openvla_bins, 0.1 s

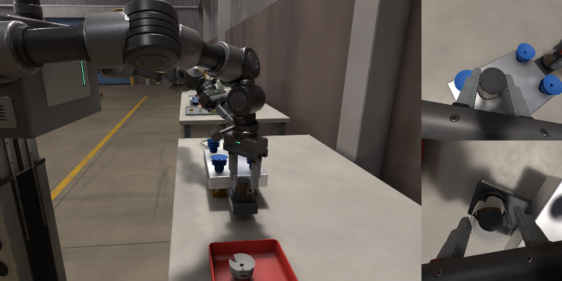R 86 102 735, 1 96 29, -65 -22 73, 63. L 73 -73 948, 63 74 -24, -58 24 -78, 33. Camera 421, -1 -96 -29

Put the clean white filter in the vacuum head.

128 128 128 128 166 140 147 128 128 128 128 128 128 53
